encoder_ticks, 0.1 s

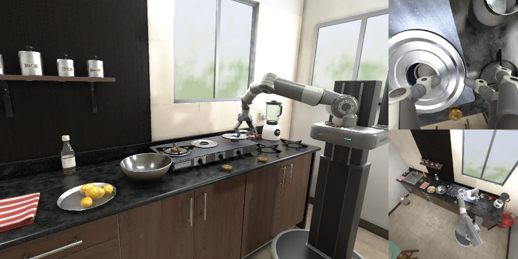R joints 49 71 -66 84 45 79 52, 91 -644 963, -2 -5 -100, -94 33 0, 50, tips 0 -40 168, 30 95 176, 0 34 169, -30 95 176. Torso joints 861. Base. Camera 1310 498 1346, -53 -82 -21, -84 54 1
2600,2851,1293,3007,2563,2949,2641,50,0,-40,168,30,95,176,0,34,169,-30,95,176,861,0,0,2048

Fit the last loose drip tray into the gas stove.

2598,2860,1300,3015,2586,2928,2642,35,0,-17,158,30,94,176,0,3,155,-30,95,176,861,0,0,2048
